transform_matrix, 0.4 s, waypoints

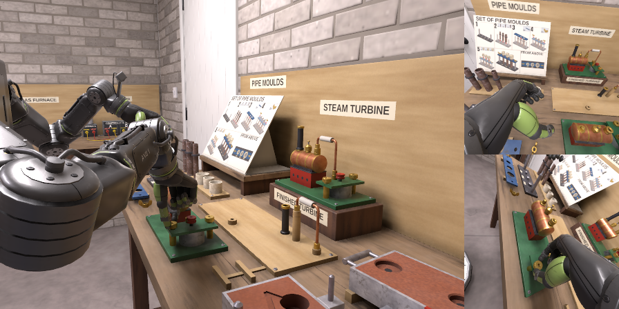R 415 -120 922, 0 -1 -100, 63 77 0, 9, tips 15 29 123, 16 63 124, 6 43 73, -10 40 65, -21 39 59. L 457 188 1058, 23 -60 -77, -93 -36 0, 62, tips 15 -8 124, 21 -85 125, 4 -86 126, -13 -86 122, -28 -88 109. Camera 252 -819 1196, 40 90 -18, 91 -41 -1
right matrix: -0.775 0.632 0.003 0.415 0.632 0.775 -0.006 -0.120 -0.006 -0.003 -1.000 0.922; gripper: 0.009; thumb: 0.015 0.029 0.123; index: 0.016 0.063 0.124; middle: 0.006 0.043 0.073; ring: -0.010 0.040 0.065; little: -0.021 0.039 0.059
left matrix: 0.274 -0.934 0.227 0.457 -0.715 -0.356 -0.601 0.188 0.643 0.002 -0.766 1.058; gripper: 0.062; thumb: 0.015 -0.008 0.124; index: 0.021 -0.085 0.125; middle: 0.004 -0.086 0.126; ring: -0.013 -0.086 0.122; little: -0.028 -0.088 0.109

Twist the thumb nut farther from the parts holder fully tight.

right matrix: -0.775 0.633 0.005 0.416 0.633 0.775 -0.006 -0.120 -0.008 -0.002 -1.000 0.915; gripper: 0.015; thumb: 0.015 0.025 0.125; index: 0.015 0.068 0.125; middle: 0.006 0.043 0.074; ring: -0.010 0.040 0.067; little: -0.021 0.039 0.060
left matrix: 0.274 -0.934 0.227 0.457 -0.715 -0.356 -0.602 0.188 0.643 0.003 -0.766 1.058; little: -0.027 -0.087 0.109
